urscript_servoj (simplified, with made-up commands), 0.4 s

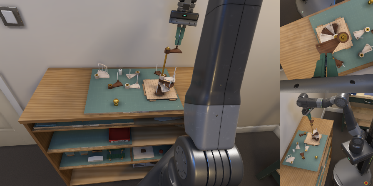R joints 41 33 64 3 95 14, 399 -365 1127, -12 18 -98, 82 57 0, 3. Torso joints 474. Base. Camera 75 242 1409, 48 -57 -67, -72 -69 7
servoj([0.7148, 0.5689, 1.1249, 0.0525, 1.6582, 0.2495])
rq_move(249)
set_torso([0.474])
set_base([0.000, 0.000, 0.0000])

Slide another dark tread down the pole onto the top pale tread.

servoj([0.7152, 0.6124, 1.2142, 0.0525, 1.5250, 0.2422])
rq_move(255)
set_base([0.000, 0.000, -0.0001])
